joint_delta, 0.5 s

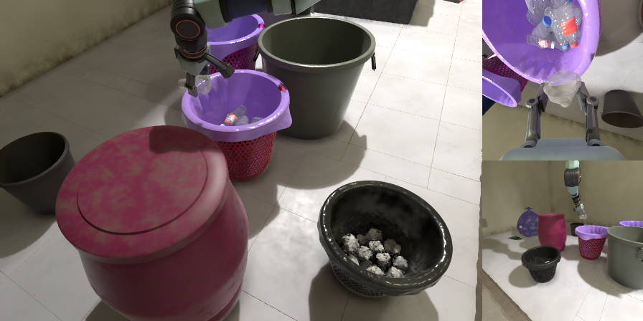R joints 65 -19 98 -24 -73 30, 21 -261 412, -30 -28 -91, 95 -3 -30, 49. Torso joints 19. Camera 580 222 849, -58 -38 -72, -49 87 -6

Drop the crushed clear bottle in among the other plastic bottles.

R692553270468674376495
